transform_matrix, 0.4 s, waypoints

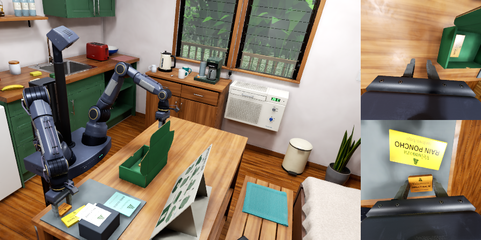R 369 -422 22, 0 0 -100, 1 -100 0, 59. L 496 252 143, 7 -17 -98, 0 -98 17, 30. Base. Camera 1081 -999 899, -32 84 -44, 91 39 10
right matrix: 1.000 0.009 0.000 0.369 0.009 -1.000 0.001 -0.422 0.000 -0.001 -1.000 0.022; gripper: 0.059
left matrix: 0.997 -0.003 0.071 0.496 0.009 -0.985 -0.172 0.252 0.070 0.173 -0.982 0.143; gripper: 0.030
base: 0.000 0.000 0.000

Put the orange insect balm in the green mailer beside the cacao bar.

right matrix: 1.000 -0.002 0.001 0.373 -0.002 -1.000 -0.001 -0.412 0.001 0.001 -1.000 0.068; gripper: 0.049
left matrix: 0.998 -0.003 0.070 0.496 0.009 -0.985 -0.172 0.252 0.070 0.172 -0.983 0.143
base: 0.000 -0.001 0.000
